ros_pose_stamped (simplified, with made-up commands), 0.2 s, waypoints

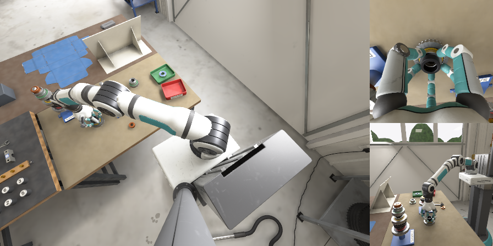R 613 468 839, 0 0 -100, 90 44 0, 47, tips 0 -33 145, 30 -10 146, 18 25 145, -18 25 146, -31 -9 146. Base. Camera -9 159 1645, 32 -21 -92, -53 -85 0
pose: {position: {x: 0.6127, y: 0.4684, z: 0.8387}, orientation: {x: 0.528, y: 0.849, z: 0.002, w: 0.001}}
gripper: {position: 0.0469}
thumb: {thumb_x: 0.0000, thumb_y: -0.0326, thumb_z: 0.1452}
index: {index_x: 0.0304, index_y: -0.0099, index_z: 0.1460}
middle: {middle_x: 0.0178, middle_y: 0.0254, middle_z: 0.1455}
ring: {ring_x: -0.0178, ring_y: 0.0250, ring_z: 0.1457}
little: {little_x: -0.0310, little_y: -0.0093, little_z: 0.1459}
base: {forward: 0.0000, left: 0.0000, turn_left: 0.000}

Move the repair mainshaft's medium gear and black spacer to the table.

pose: {position: {x: 0.6124, y: 0.4679, z: 0.8372}, orientation: {x: 0.528, y: 0.849, z: 0.001, w: 0.001}}
gripper: {position: 0.0574}
thumb: {thumb_x: 0.0000, thumb_y: -0.0396, thumb_z: 0.1452}
index: {index_x: 0.0384, index_y: -0.0119, index_z: 0.1450}
middle: {middle_x: 0.0228, middle_y: 0.0323, middle_z: 0.1455}
ring: {ring_x: -0.0228, ring_y: 0.0320, ring_z: 0.1457}
little: {little_x: -0.0380, little_y: -0.0123, little_z: 0.1449}
base: {forward: 0.0000, left: 0.0001, turn_left: 0.000}
